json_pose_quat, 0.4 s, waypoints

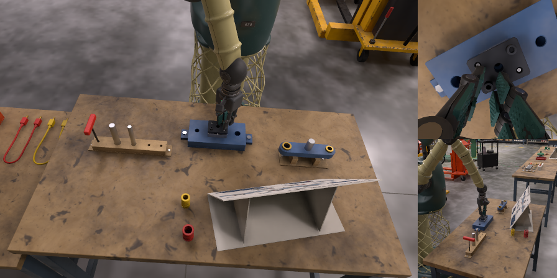R 607 -152 949, 1 -1 -100, -81 -59 0, 19. Camera 1292 -350 1744, -60 12 -79, 13 99 6
{"arm": {"position": [0.607, -0.152, 0.949], "rotation": [0.002, 0.892, -0.451, 0.005], "gripper": 0.019}}

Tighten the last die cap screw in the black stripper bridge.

{"arm": {"position": [0.607, -0.153, 0.947], "rotation": [0.000, 0.999, -0.054, 0.001]}}
